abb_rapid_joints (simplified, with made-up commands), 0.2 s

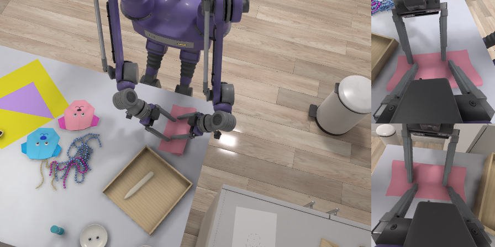R joints -16 40 139 43 73 -85, 450 134 765, 0 71 -70, 100 0 0, 80. L joints 17 39 141 45 96 -108, 433 161 766, 0 -71 -71, -100 0 0, 80. Torso joints 273. Camera 951 288 2009, -40 -7 -91, -27 96 4
T_ROB_R: MoveAbsJ [-15.6,40.0,138.8,43.2,73.2,-84.9], v10, fine, tool0;
T_ROB_R: g_MoveTo 79.6;
T_ROB_L: MoveAbsJ [17.3,38.7,140.5,45.3,96.3,-108.3], v10, fine, tool0;
T_ROB_L: g_MoveTo 80.0;
Set_torso [272.5];

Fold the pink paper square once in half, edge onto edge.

T_ROB_R: MoveAbsJ [-15.7,40.3,139.0,43.0,73.1,-84.8], v10, fine, tool0;
T_ROB_L: MoveAbsJ [18.5,38.9,139.9,45.1,97.1,-109.2], v80, fine, tool0;
